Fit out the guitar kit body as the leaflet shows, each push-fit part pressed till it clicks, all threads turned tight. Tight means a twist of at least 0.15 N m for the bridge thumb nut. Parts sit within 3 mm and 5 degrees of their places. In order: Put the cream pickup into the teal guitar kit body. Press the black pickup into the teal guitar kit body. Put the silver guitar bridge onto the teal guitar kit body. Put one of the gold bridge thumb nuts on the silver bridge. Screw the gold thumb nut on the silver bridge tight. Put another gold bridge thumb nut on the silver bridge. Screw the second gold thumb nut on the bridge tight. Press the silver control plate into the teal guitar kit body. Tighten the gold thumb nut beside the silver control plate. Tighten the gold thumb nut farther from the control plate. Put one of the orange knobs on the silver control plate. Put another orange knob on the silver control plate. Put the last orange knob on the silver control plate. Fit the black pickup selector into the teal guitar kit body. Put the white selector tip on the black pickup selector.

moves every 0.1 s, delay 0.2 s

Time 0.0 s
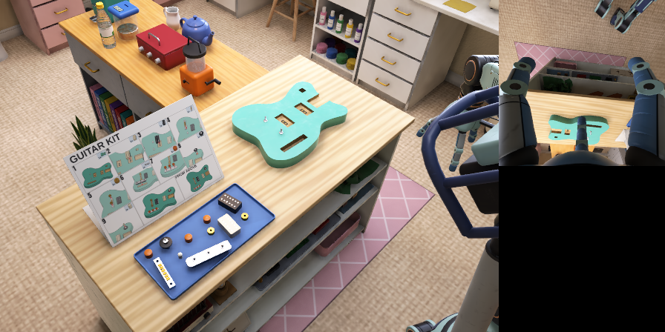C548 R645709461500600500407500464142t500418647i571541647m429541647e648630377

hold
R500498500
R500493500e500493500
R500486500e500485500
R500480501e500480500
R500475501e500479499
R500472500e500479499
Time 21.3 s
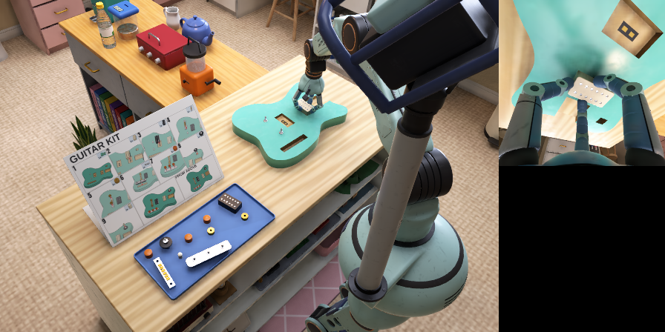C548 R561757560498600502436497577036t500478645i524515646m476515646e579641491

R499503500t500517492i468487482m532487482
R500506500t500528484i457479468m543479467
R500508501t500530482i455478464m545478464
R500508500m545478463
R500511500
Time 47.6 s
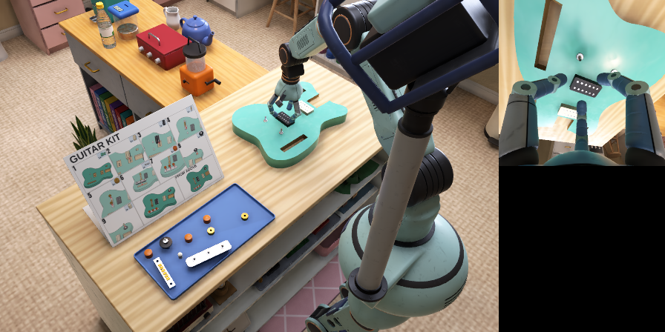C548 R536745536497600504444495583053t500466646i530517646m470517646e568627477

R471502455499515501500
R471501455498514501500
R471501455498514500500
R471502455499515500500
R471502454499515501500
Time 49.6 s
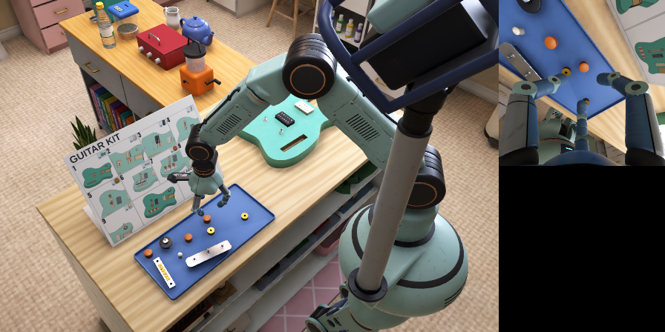C548 R474748437500600501550499586053t500466646i530517646m470517647e535623429

R471502455499515500500
R471502454499515500500
R471503455499514500500
R471505456499514501500
R473509458499514501500
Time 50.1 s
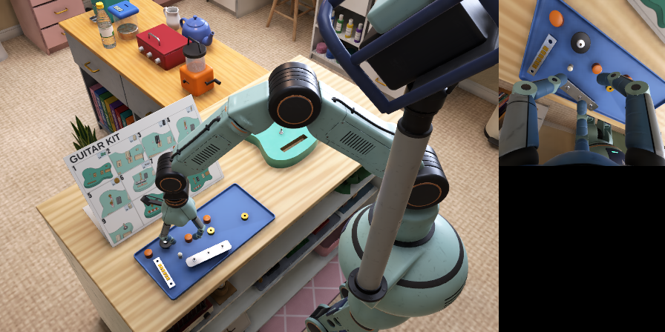C548 R458749412501600501573499569053t500466646i530517646m470517647e526631416

R482514472500509500500
R492517488500504500500
R497513497
R499506500
hold
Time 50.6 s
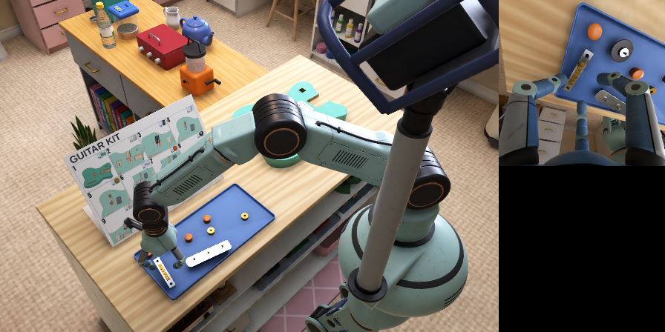C548 R449756397501600500583499555053t500466646i530517646m470517647e519643407

R501501500
R500501500
hold
hold
hold
R501509499t500504500i497498500m504498500
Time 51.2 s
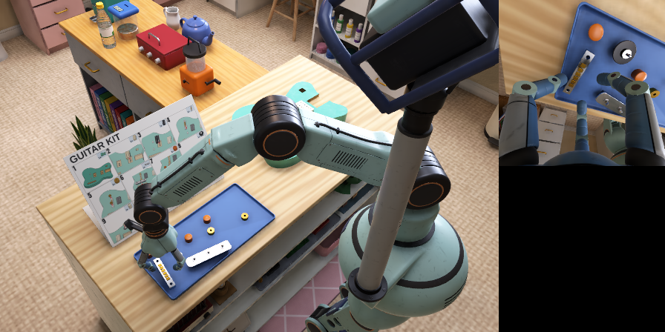C548 R448757397500600500583500556053t500466646i530517646m470517647e518644407

R501519499
R500523499i497498500
R500521500t500506498i492496498m508495497
R500515500t500501500i499500500m501499500
R501509500t500506498i493497498m508496497
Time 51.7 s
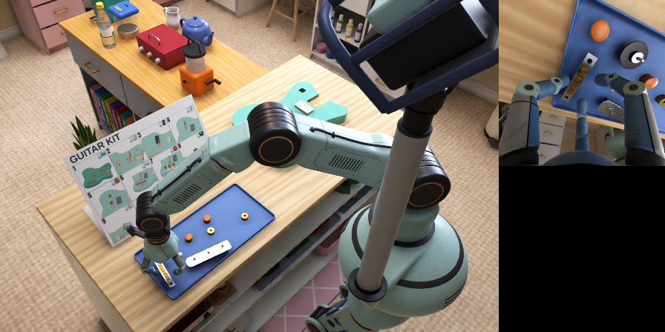C548 R449765397501600500583499556045t500470646i527515646m474515646e517648406

Rt500497501i502502501m497502501
R500501500m497502501
hold
Ri502501501
Rt500504501i497498501m503498501
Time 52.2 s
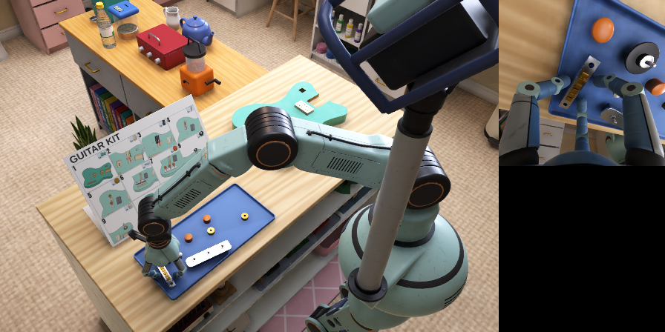C548 R449768397500600500583500556042t500471646i525515646m475514646e515651406

Rt500504500
Rt500505500i496497500m504497500
Rt500505500i495497500m505497500
Rt500505500i495497500m505497500
Rt500505500i495497500m505497500
Rt500505500i495497500m505497500
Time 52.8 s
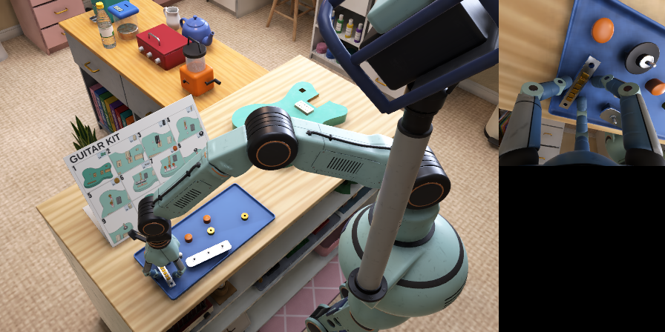C548 R449768397500600500583500556033t500475647i521512647m479512647e515651406

Rt500501500i495497500m505497500
Rt500500499i495497499m501500499
Ri494496499m500500499
Ri495496499
Rt500501500i495496500
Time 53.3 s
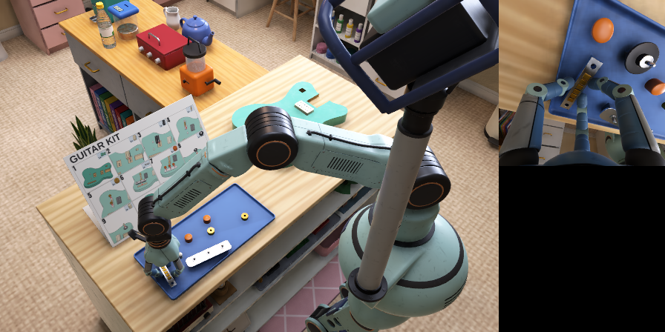C548 R449768397500600500583500556023t500478647i515510647m484510647e515651406

Rt500504499i497497498m503498499
Rt500508497i493495495m508495496
Rt500512495i489492492m513492494
Rt500512495m511493494
Rt500513495i493491495m506493497
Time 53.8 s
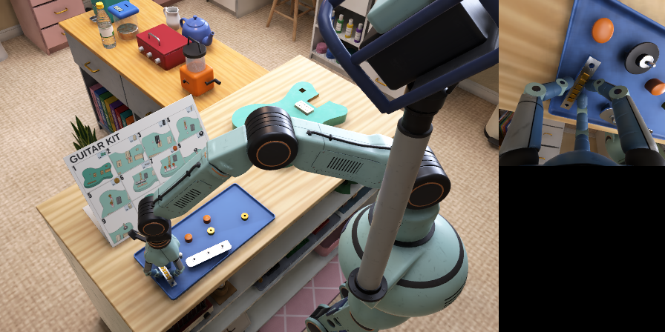C548 R449768397500600500583500556018t500478647i510508646m486509646e515651406

Rt500512495i493492495m505494496
hold
hold
R500496500
R500490500
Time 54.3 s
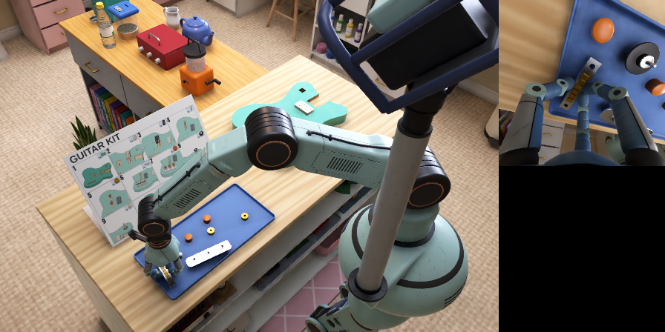C548 R449768397500600500583500556012t500478647i506507644m492507643e515651406

R500480500
R501471502
R505463510
R512462521
R519474534499499500500
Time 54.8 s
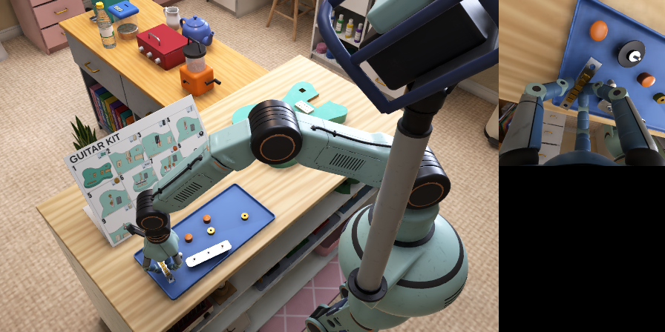C548 R449760397500600500583500556012t500478647i506507644m492507643e518646407

R524489542
R527497547500499500500
R528498548500499500500
R528498548500499500500
R528498548500499500500
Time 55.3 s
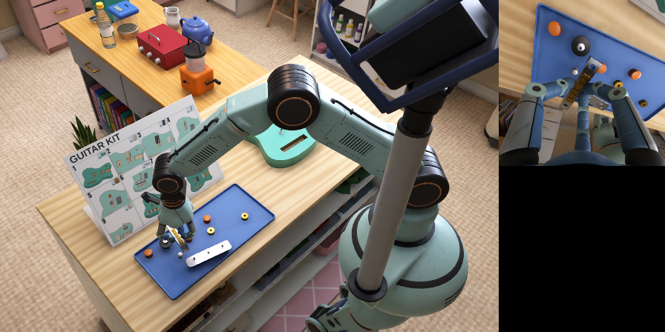C548 R459749416499600499582501557011t500478647i506507644m492507643e527631417

R527498547500499501500
R527497547
R527497548500499500500
R526498547
R527498547500499500500
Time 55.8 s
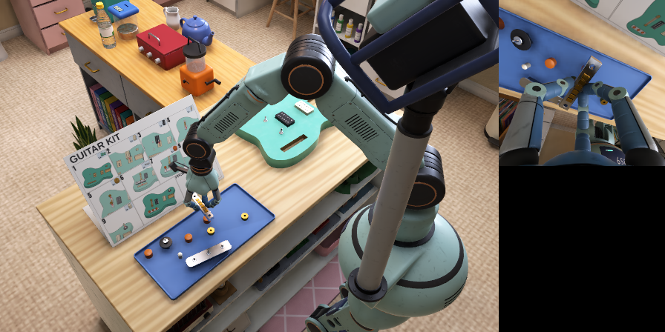C548 R474748442497600498581503558011t500478647i506507644m492507643e535623431

R527498547500499500500
R527498547500499500500i494491495m505494497
R527498548500499500500
R527498548500499500500
R527498548500499500500
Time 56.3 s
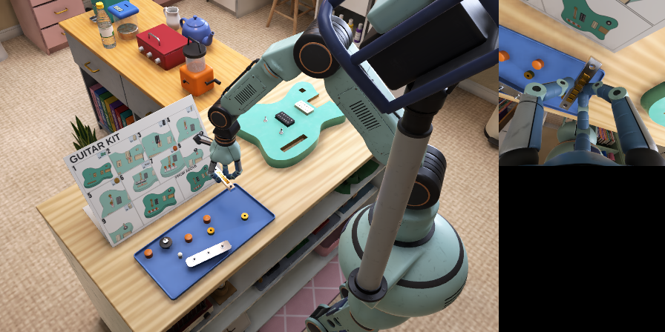C548 R488747468497600497580504560011t500478647i506507644m492507643e543621444

R527498547500499500500
R527498547500499500500
R527498548
R527499548500499501500
R527499547
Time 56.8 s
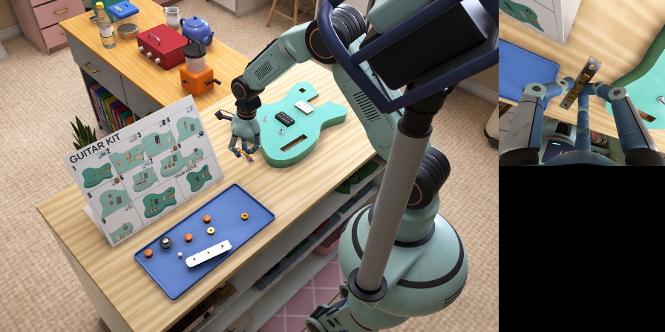C548 R503746494496600496579506561011t500478647i506507644m492507643e552621457

R527498547501499500500
R527498547501499500500
R527499547500499500500
R527500549500499500500
R525503545500499501500
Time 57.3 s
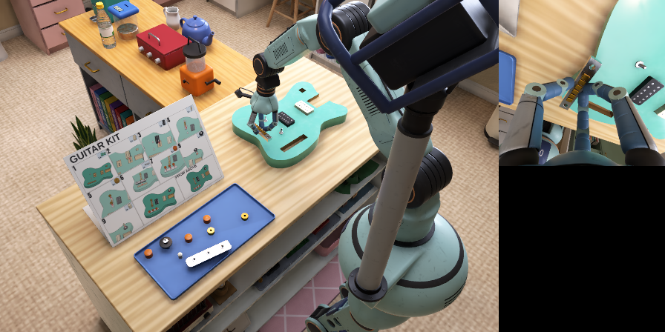C548 R518745520495600495578507563011t500478647i506507644m492507643e559626470

R518509532
R510515517i495490495
R504513506
R500507501
R499503500
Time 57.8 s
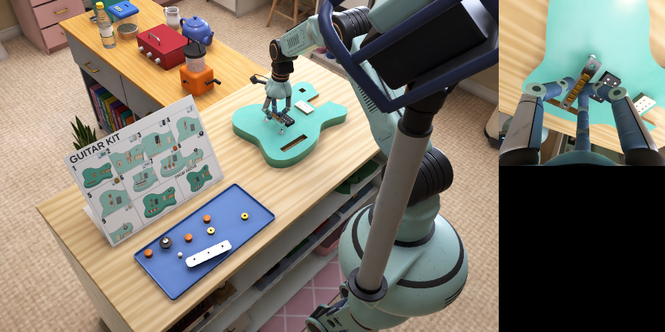C548 R529749540494600494577508564011t500478647i506507644m492507643e565635481

hold
hold
hold
R500503499500499499500
R500505499499498498500
R500505499
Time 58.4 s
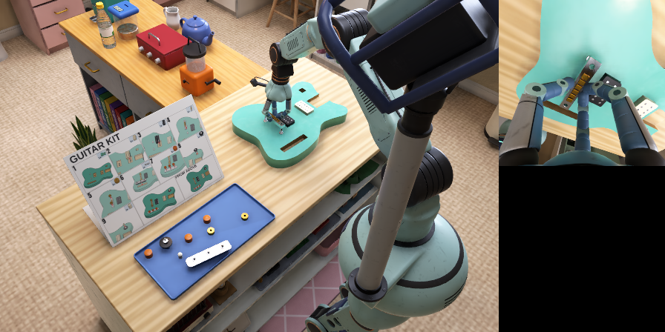C548 R529751540494600495577508564011t500478647i506507644m492507643e564636482

R500503500
hold
hold
hold
R500500500
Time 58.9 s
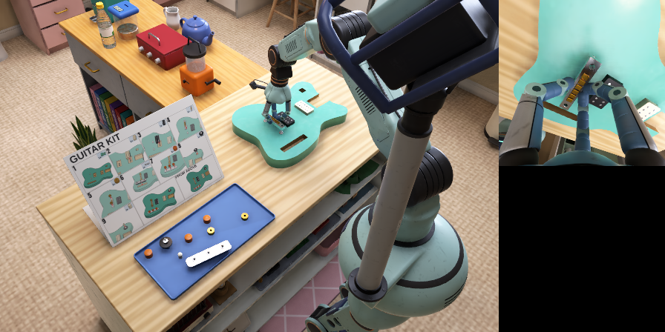C548 R529753540496600494576507565011t500478647i506507644m492507643e563638483

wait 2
R500500500501500500500m504493497
hold
R500501500
R500502500
R500503500
R500504500
hold
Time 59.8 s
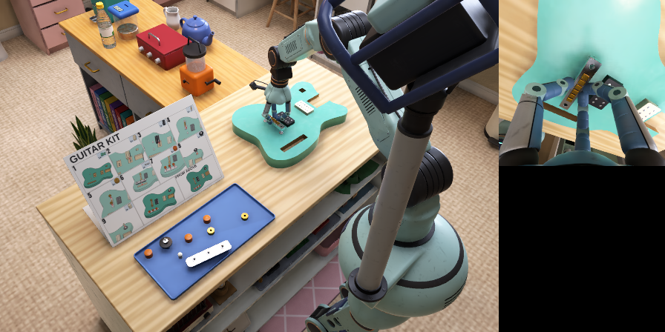C548 R529753540496600495576507565011t500478647i506507644m492507644e563638483

hold
hold
R501503500
R500506500
R500507500
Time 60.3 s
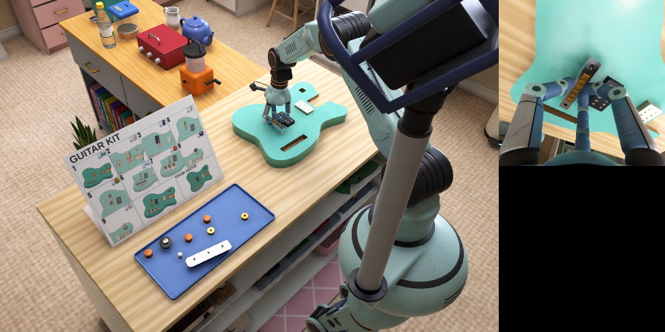C548 R529755540496600495576507565011t500478647i506507644m492507644e563638483

R500506500
R500505500
R500503500
Ri496490496
hold
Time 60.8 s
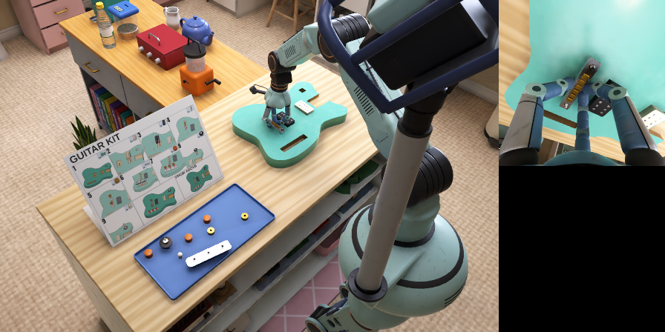C548 R529758540496600495576507565011t500478647i506507644m492507644e563640484

hold
R500502500t500506498i498495498m502497499
Rt500501500i499500500m500500501
Rt500498500i502501500m498501500
R500501500t500496500i504502500m496502500
R500499500t500495499i511505500m491504500
R500495500i514505502m489504502
R500485499t500501500i511503502
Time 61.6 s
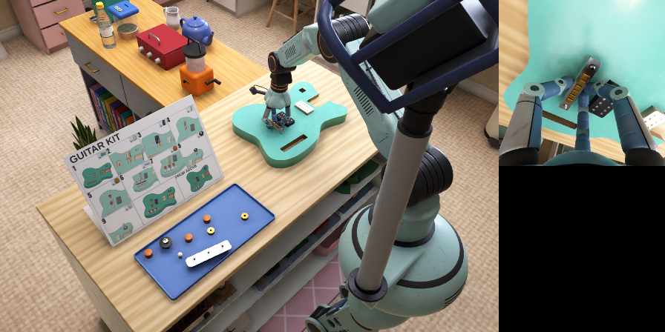C548 R529758540496600495576507565018t500475647i508509644m490509644e563641484

R499475497500499500500t500503500
R495470485501492500500m497501501
R492473470501483500500i501500501m498500501
R489484458501477500500
R486496452501474500500
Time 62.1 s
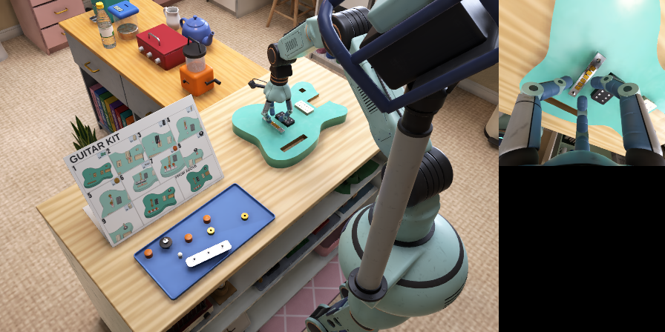C548 R527747535496600496570506571032t500475646i520512646m480512646e564634480

R486502449501472500500
R486503449501471500500
R486502449501471500500
R486502450501472501500
R486502450501473501500
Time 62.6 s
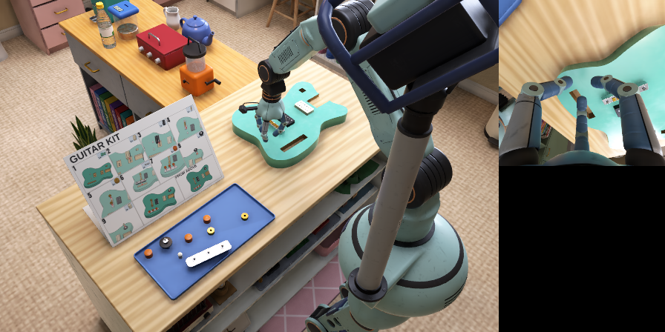C548 R521746509497600497526503596033t500475646i521512647m479512647e560622466

R486502450501473500500
R486503449500472499500
R486503450500472500500
R487503450500472500500
R487502450501472500500
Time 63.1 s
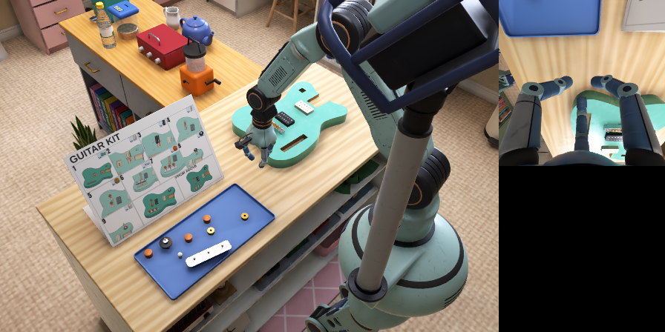C548 R513747481499600498474501597033t500475646i521512647m479512647e555616452

R486502450501472500500
R486503450500472500500
R486506450500473499500
R488509454500475499500
R492514469499483500500
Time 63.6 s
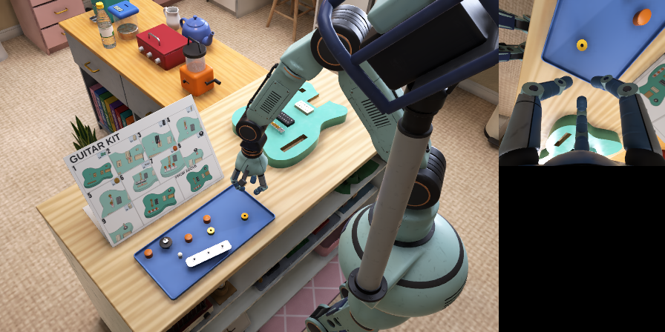C548 R506749454499600500429499570033t500475646i521512647m479512647e550613439

R496517486499492500500
R499513497
R500508499
R500503500
R500501500
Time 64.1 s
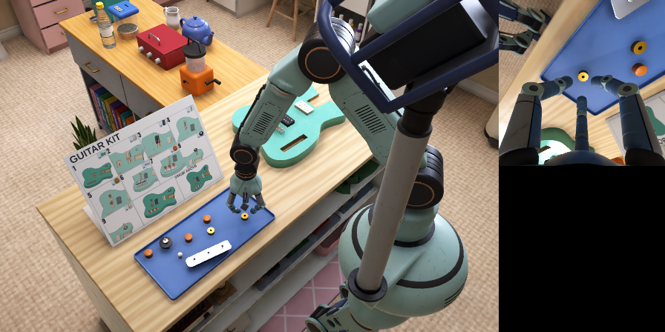C548 R503756443500600500415500553033t500475646i521512647m479512647e543617433

hold
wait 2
R500502502
R499506504
R499511503
R499516501
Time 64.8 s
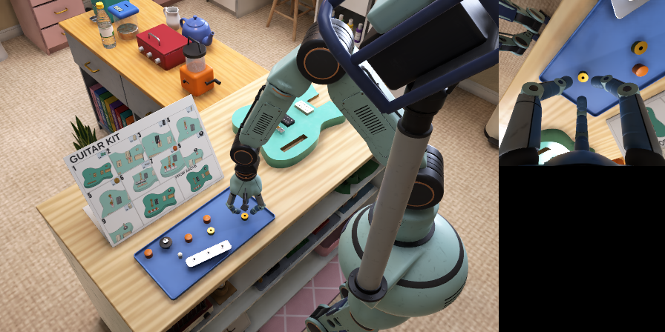C548 R503757443500600500416500553033t500475646i521512647m479512647e542618434

R500520500
R500521500
R500516500
R501509500
R500503500
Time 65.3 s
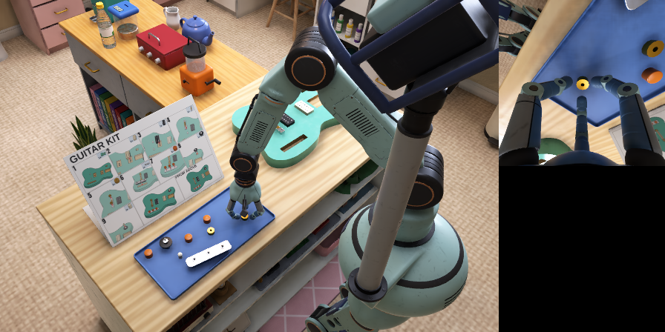C548 R502766444501600500416501554033t500475646i521512647m479512647e536624436

hold
R500500500
hold
Rt500505500i495497500m504498500
hold
Rt500505500i495497500m504498500
Rt500505500i495497500m504497500
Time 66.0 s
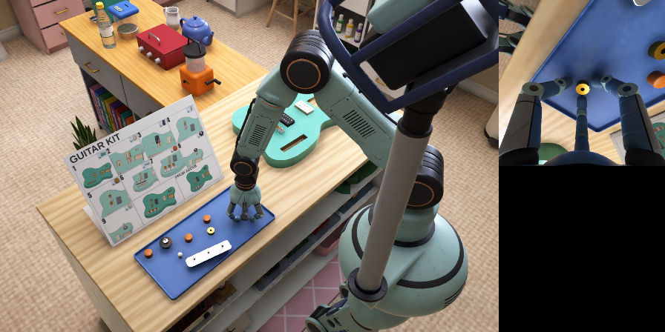C548 R503768444500600500416500554031t500476646i520512647m479512647e535626436

Rt500505500i495497500m504497500
Rt500505500i495497500m505497500
Rt500501500i498499499m502499499
Rt500503498i494496496m506497497
Rt500507496i490494493m510495494
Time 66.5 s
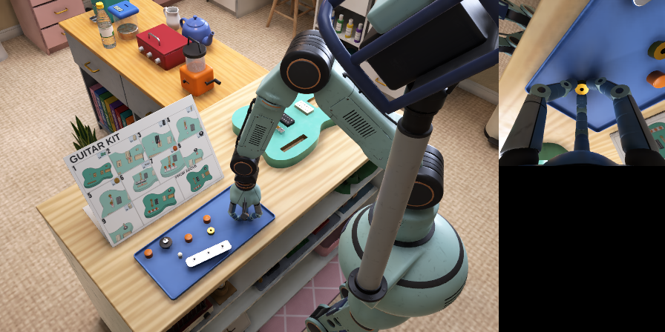C548 R503768444500600500416500554018t500483647i514508648m484509648e535625436

Rt500509495i488493493m512494493
Rm511494494
hold
hold
R500496500t500508497
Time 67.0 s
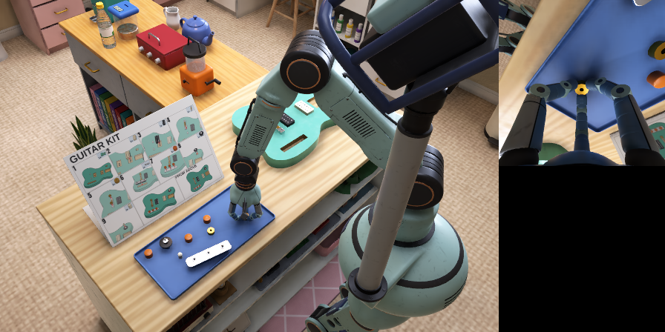C548 R503768444500600500416500554016t500484646i513508646m485508646e535626436

R500491500
R500481500
R500471502500498500500
R502463511500492500500
R504462523500485500500
